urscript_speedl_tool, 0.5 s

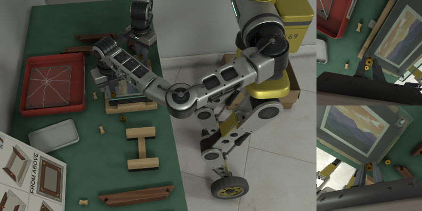R -61 900 934, 0 100 0, -81 0 58, 19. L -161 900 743, 0 100 0, 90 0 43, 19. Base. Camera 1834, 0 80 61, 100 0 0

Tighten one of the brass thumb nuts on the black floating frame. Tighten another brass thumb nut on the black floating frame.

speedl(in_tool([0.000, 0.000, -0.001, 0.00, 0.00, 0.64]), a=5) # right
rq_move(255) # right
speedl(in_tool([0.000, 0.000, 0.000, 0.00, 0.00, 0.63]), a=5) # left
rq_move(255) # left
set_base([0.000, 0.000, 0.000])
